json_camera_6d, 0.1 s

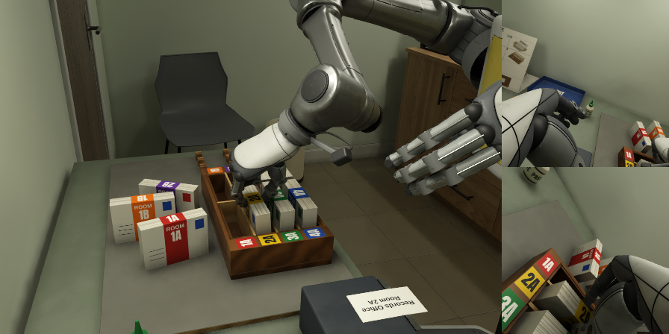R 6 56 790, -5 66 75, -97 15 -20, 11, tips 15 31 134, 17 68 135, 7 48 67, -12 47 60. L 205 -24 517, -46 37 81, 72 -38 58, 104, tips 9 10 133, 25 -112 135, 6 -113 135, -11 -113 131. Base. Camera 484, 0 -91 -42
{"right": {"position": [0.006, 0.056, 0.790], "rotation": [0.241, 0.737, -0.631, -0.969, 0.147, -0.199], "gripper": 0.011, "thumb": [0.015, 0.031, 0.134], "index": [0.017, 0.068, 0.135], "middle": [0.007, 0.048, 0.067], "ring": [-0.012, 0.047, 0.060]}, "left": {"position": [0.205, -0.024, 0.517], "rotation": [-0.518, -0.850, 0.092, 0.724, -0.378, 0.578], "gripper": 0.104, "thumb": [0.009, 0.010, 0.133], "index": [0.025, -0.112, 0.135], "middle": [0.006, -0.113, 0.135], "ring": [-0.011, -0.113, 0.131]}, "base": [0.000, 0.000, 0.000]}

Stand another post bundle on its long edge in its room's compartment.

{"right": {"position": [0.005, 0.057, 0.791], "rotation": [0.241, 0.737, -0.631, -0.969, 0.147, -0.199], "gripper": 0.012, "thumb": [0.015, 0.031, 0.134], "index": [0.017, 0.069, 0.135], "middle": [0.007, 0.048, 0.068], "ring": [-0.011, 0.046, 0.060]}, "left": {"position": [0.204, -0.024, 0.517], "rotation": [-0.518, -0.851, 0.092, 0.724, -0.378, 0.578], "gripper": 0.104, "thumb": [0.009, 0.010, 0.133], "index": [0.025, -0.112, 0.135], "middle": [0.006, -0.113, 0.135], "ring": [-0.011, -0.113, 0.131]}, "base": [0.000, 0.000, 0.000]}
